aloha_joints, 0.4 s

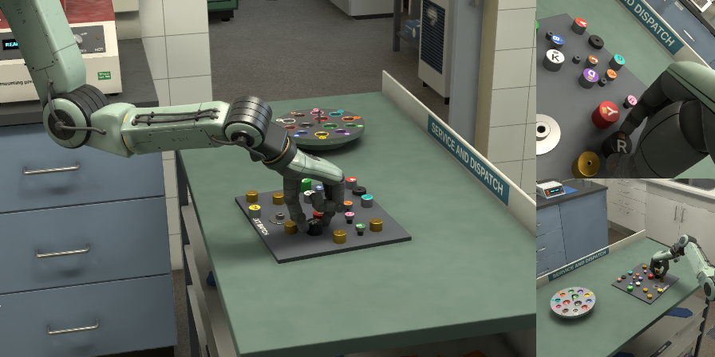R joints 40 12 89 30 -74 -50, 565 -253 917, 5 1 -100, 99 16 5, 13, tips 19 34 149, 20 79 150, 8 52 89, -14 49 78. Torso joints 788. Base. Camera 75 -1654 1640, 25 88 -39, 96 -29 -3
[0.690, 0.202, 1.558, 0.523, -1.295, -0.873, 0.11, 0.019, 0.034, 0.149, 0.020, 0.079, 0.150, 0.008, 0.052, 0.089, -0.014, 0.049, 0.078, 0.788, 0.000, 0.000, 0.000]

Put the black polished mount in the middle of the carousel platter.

[0.689, 0.206, 1.609, 0.516, -1.341, -0.844, 0.00, 0.020, 0.046, 0.146, 0.022, 0.068, 0.147, 0.008, 0.052, 0.082, -0.013, 0.048, 0.073, 0.789, 0.000, 0.000, 0.000]
